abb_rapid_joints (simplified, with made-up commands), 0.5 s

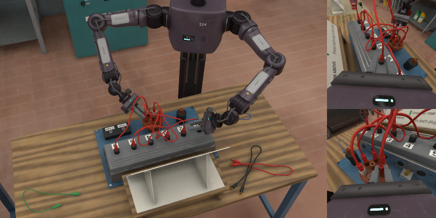R joints 80 80 -125 104 0 31 -126, 448 -235 123, 37 80 -48, 91 -43 0, 14. L joints 79 38 -95 76 -40 40 -134, 558 23 205, -8 -84 -54, -100 9 0, 23. Torso joints 800. Base. Camera 1649 -5 1590, -65 -7 -76, -11 99 1
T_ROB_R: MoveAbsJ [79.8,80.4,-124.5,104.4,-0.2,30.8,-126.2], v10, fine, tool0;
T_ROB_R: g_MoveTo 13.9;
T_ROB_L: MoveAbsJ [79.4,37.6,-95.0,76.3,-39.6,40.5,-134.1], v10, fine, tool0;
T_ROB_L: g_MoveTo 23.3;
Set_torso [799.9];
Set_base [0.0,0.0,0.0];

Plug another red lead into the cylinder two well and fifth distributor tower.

T_ROB_R: MoveAbsJ [80.3,80.7,-124.3,105.2,-1.8,29.3,-126.2], v10, fine, tool0;
T_ROB_R: g_MoveTo 0.0;
T_ROB_L: MoveAbsJ [92.2,39.6,-94.4,77.5,-49.7,44.9,-130.8], v300, fine, tool0;
Set_torso [799.1];
Set_base [0.1,0.1,0.0];
